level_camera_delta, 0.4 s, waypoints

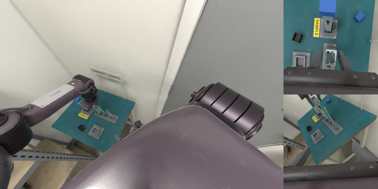R -93 611 148, -63 63 46, 74 32 59, 110. L -351 642 337, -33 93 13, 37 0 93, 40. Base. Head -39 56. Camera 793, 0 84 55, 100 0 0

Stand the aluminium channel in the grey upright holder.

R500500500 L500500500500500500460 B500500500
